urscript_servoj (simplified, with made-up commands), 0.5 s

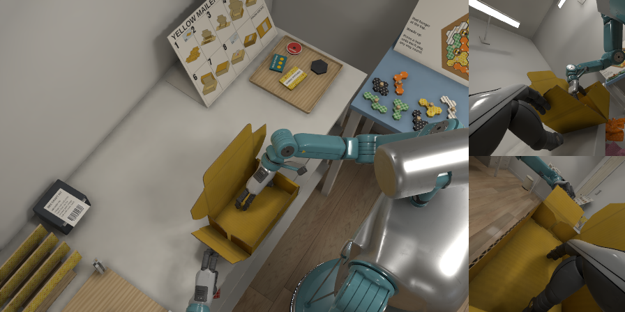R joints 39 7 -39 90 -135 78 147, 466 18 814, 1 0 -100, 25 97 0, 96, tips 15 -13 123, 21 105 124, 3 115 123. L joints 7 31 15 85 117 -80 -78, 435 289 878, 25 -74 -63, -40 51 -76, 50, tips 15 -14 124, 21 -79 125, 4 -80 126. Torso joints 289. Base. Camera 155 631 2365, 26 -39 -88, -82 -57 1
right: servoj([0.6740, 0.1157, -0.6765, 1.5755, -2.3583, 1.3656, 2.5657])
right: rq_move(0)
right: set_thumb([0.015, -0.013, 0.123])
right: set_index([0.021, 0.105, 0.124])
right: set_middle([0.003, 0.115, 0.123])
left: servoj([0.1208, 0.5408, 0.2681, 1.4778, 2.0474, -1.3899, -1.3596])
left: rq_move(121)
left: set_thumb([0.015, -0.014, 0.124])
left: set_index([0.021, -0.079, 0.125])
left: set_middle([0.004, -0.080, 0.126])
set_torso([0.289])
set_base([0.000, 0.000, 0.0000])

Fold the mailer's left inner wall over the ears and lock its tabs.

right: servoj([0.6812, 0.1125, -0.6905, 1.5522, -2.3724, 1.3864, 2.5719])
right: rq_move(22)
right: set_thumb([0.015, -0.010, 0.123])
right: set_index([0.021, 0.106, 0.124])
right: set_middle([0.005, 0.088, 0.127])
left: servoj([0.3433, 0.5883, 0.0890, 1.4191, 1.9962, -1.5732, -1.4411])
left: rq_move(59)
left: set_thumb([0.015, -0.003, 0.124])
left: set_index([0.021, -0.091, 0.125])
left: set_middle([0.004, -0.091, 0.126])
